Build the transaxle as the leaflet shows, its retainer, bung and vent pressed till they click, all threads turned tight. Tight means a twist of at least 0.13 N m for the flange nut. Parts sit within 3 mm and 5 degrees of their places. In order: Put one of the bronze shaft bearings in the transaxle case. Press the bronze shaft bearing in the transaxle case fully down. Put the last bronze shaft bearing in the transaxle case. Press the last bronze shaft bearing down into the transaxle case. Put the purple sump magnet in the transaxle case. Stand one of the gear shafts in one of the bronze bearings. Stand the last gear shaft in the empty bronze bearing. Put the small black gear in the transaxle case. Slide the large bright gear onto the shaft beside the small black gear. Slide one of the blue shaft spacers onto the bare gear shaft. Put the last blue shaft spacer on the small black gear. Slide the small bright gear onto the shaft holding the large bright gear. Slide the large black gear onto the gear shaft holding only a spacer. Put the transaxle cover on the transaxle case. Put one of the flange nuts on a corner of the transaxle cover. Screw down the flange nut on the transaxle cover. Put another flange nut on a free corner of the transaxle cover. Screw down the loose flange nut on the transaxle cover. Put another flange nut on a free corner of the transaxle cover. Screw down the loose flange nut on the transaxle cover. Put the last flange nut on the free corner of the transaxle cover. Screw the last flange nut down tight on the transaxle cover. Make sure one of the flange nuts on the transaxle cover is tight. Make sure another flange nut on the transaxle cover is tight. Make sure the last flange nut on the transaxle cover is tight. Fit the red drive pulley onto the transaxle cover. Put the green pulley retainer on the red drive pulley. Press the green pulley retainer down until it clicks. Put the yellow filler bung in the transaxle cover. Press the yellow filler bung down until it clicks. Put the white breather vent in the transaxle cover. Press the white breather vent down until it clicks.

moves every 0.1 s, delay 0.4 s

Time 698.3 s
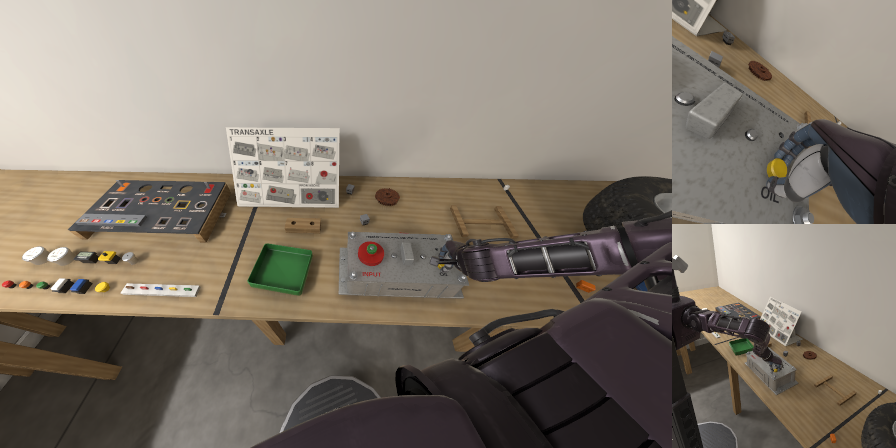C549 R573637331500600500529500596020t513522604i520555606m506555605r492534554l482533549e604543282 E480550

hold
hold
hold
hold
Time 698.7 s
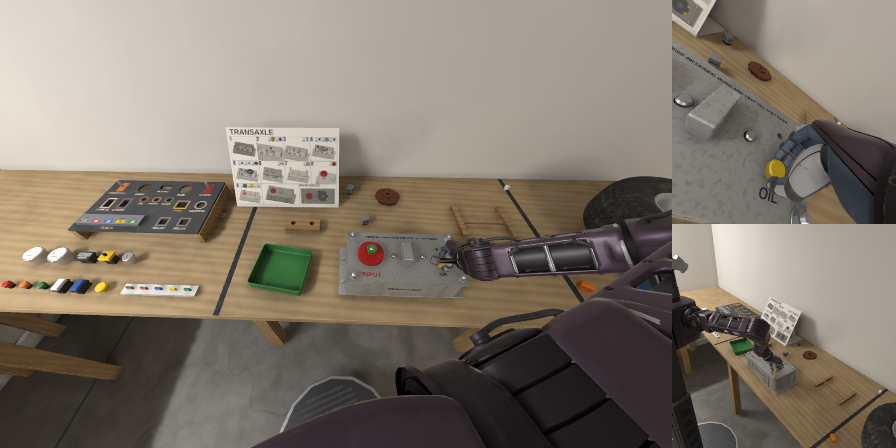C549 R573636330500600500529500596020t513522605i520555605m506555605r492533552l482533547e604542281 E480550

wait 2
Rt500503500m500498500
Rt499500500i499500500m500500501
Rt500498500i500502500m500502500
Rt500496500i500505500m500505500
Rt500493500i500508500m500508499r500500501l500500501
Rt500496500i500506500m500506500r500500502
Ri500503500l500500501
Rr500500502l500500501
R499495499l500500501
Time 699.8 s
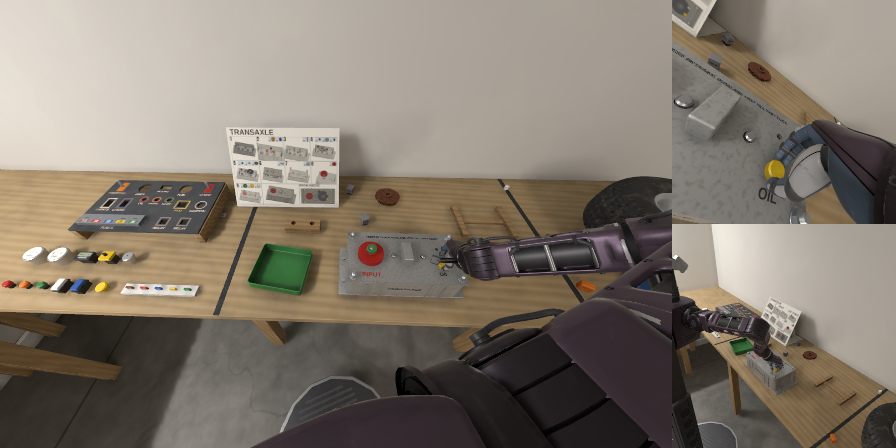C549 R573636331500600500529500596023t512521605i520557606m506556606r492534552l482534546e604542282 E480550

R499488499r500500502l500500501e496483504
R499482500l500500501e495477503
R498479500l500499502
R498481500
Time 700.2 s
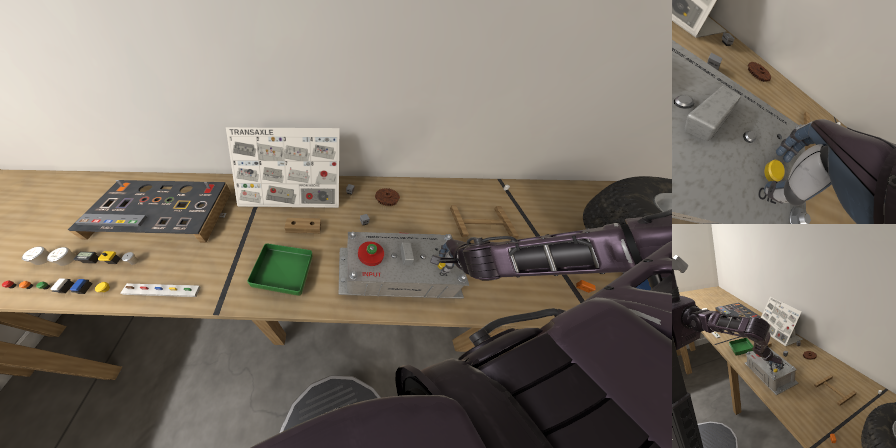C549 R573636331500600500529500596033t512516605i520562606m506562606r492534554l482534547e604542282 E480550

R499484500
R499490500
hold
hold
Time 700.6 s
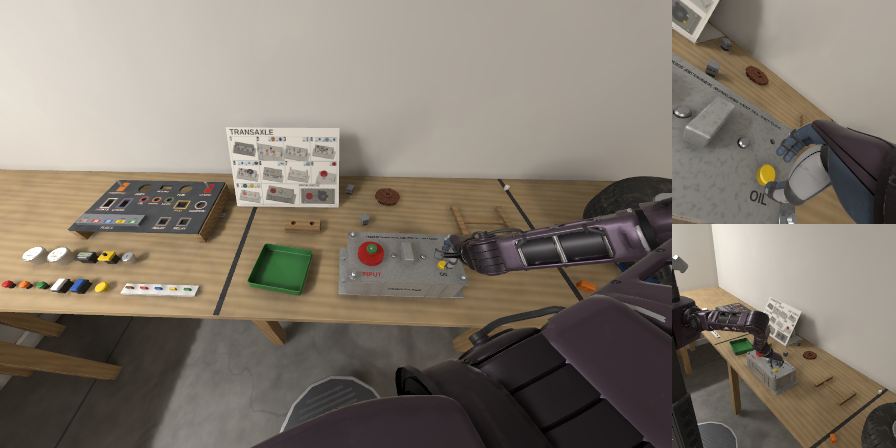C549 R573629331500600500529500596033t512516605i520562606m506562606r492534555l482534549e602534282 E480550

hold
R499500499t500502500i500498500m500498500
hold
hold
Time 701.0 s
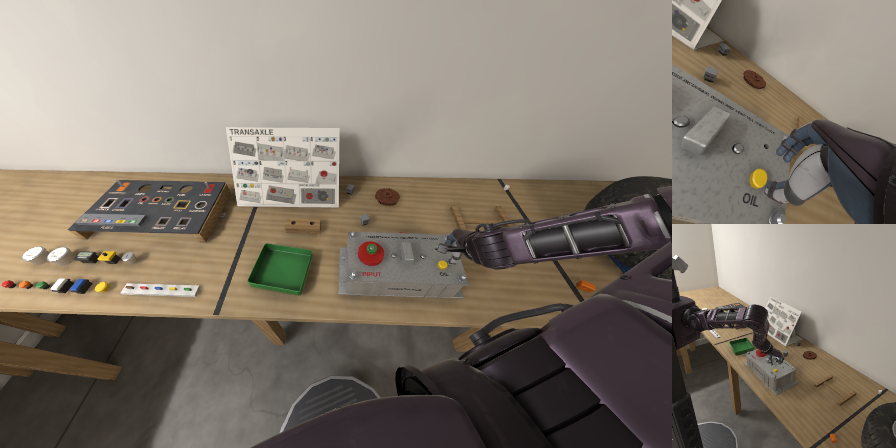C549 R573624331500600500529500596033t512516605i520562606m506562606r492534556l482533550e601529282 E480550

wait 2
B500498500
B501494500
B502488500
B502481500
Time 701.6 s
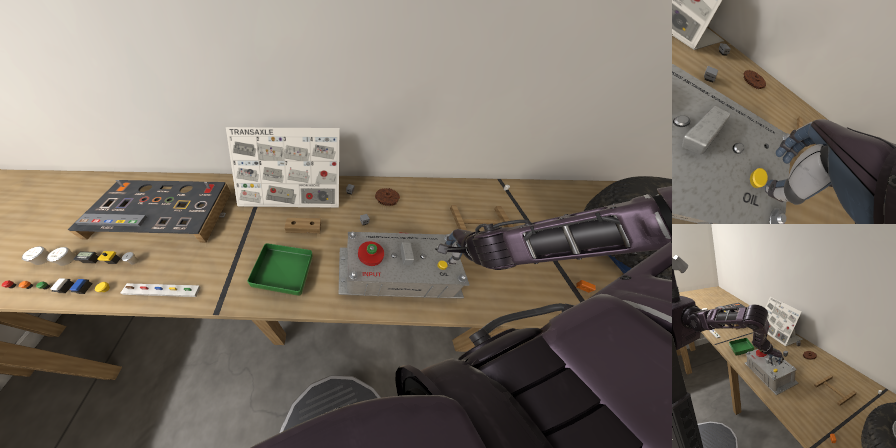C549 R573625330500600500529500596029t512518605i520560606m506560606r492534556l482533550e601529282 E480550

B503474500
B504468500
B505463500
B505458500
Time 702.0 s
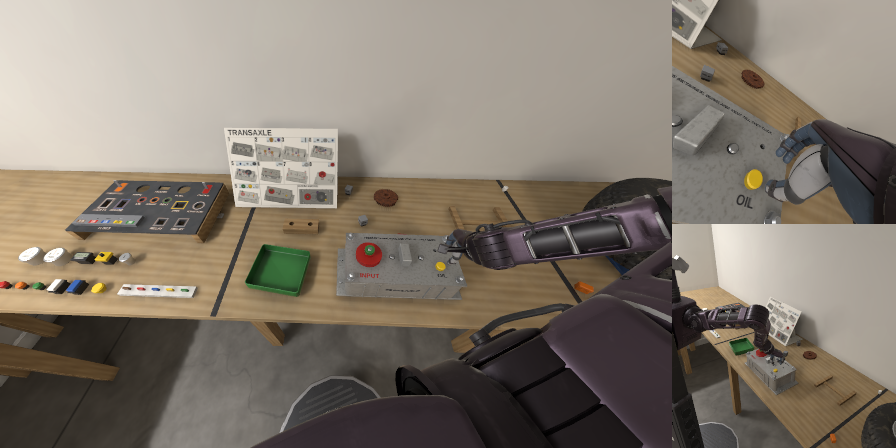C549 R574624331500600500529500596029t512518605i520560606m506560606r492534556l482533550e601529282 E480550

B505453500
B506449500
B507446501
B507444501
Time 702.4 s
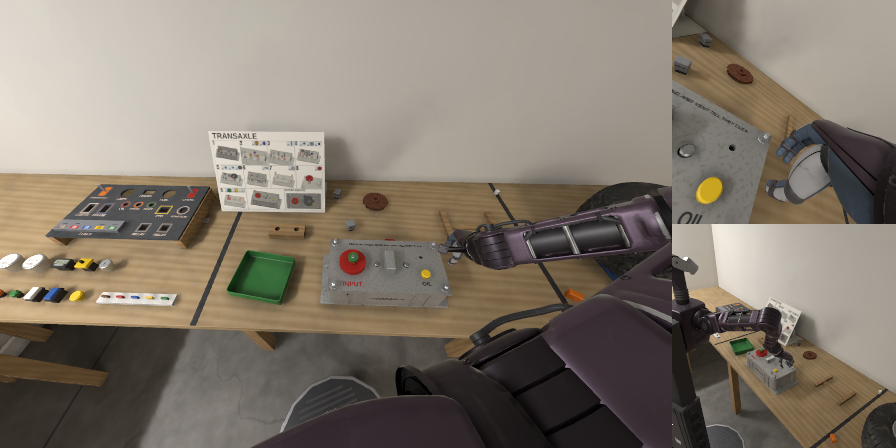C549 R574625331500600500529500596029t512518605i520560606m506560606r492534556l482533550e599529281 E480550

B507442500
B507441500
R500500500 B507442500
B507441500
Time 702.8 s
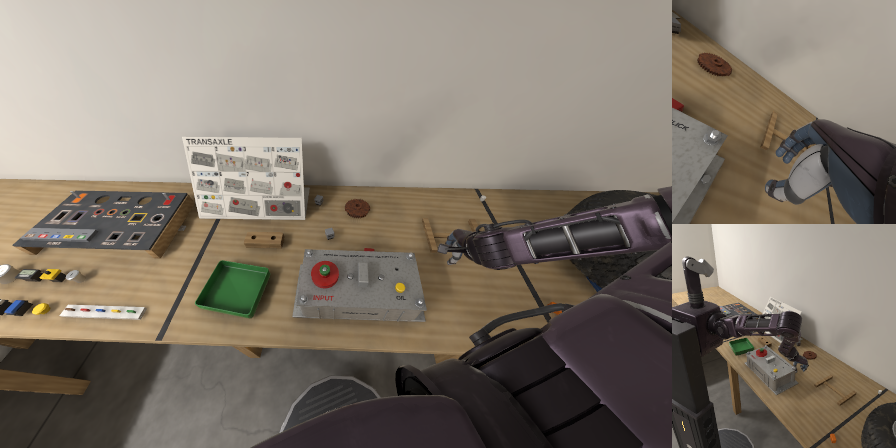C549 R573625331500600500529500596029t512518605i520560606m506560606r492534556l482533550e598529281 E480550

B507443500
B507444500
B506447500
B506451500
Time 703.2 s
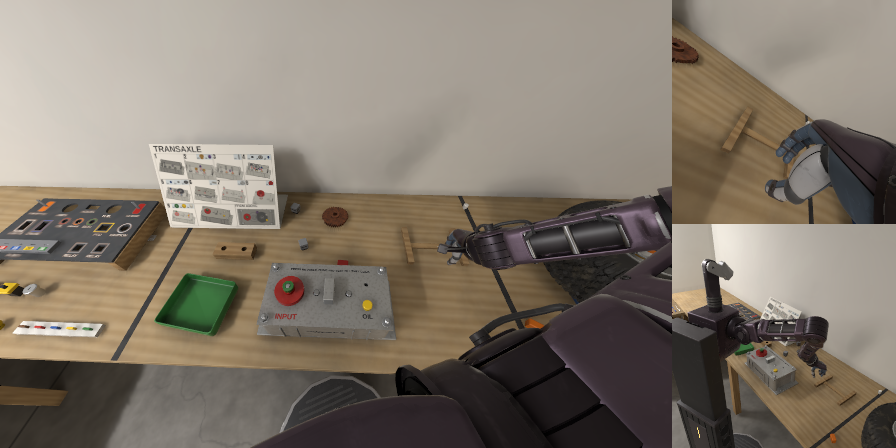C549 R573625330500600500529500596029t512518605i520560606m506560606r492534556l482533550e598529281 E480550

B505455501
B505459501
B504465500
B504470500
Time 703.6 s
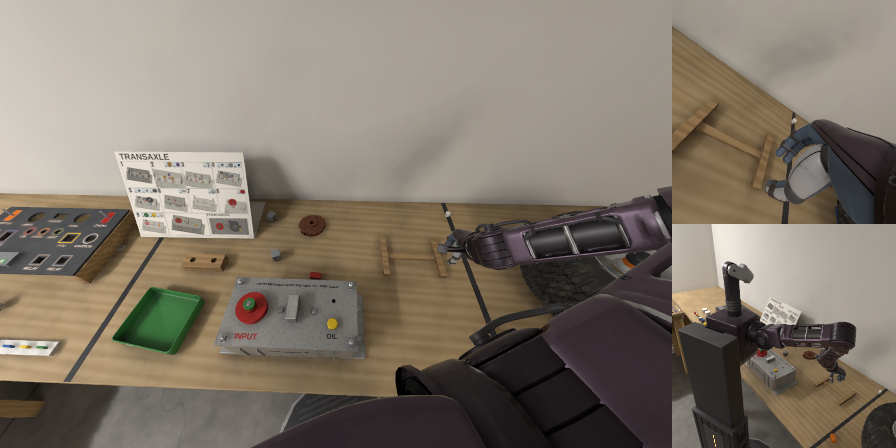C549 R573625330500600500529500596029t512518605i520560606m506560606r492534556l482533550e598529280 E480550

B503477500
B502483500
B501489500
hold
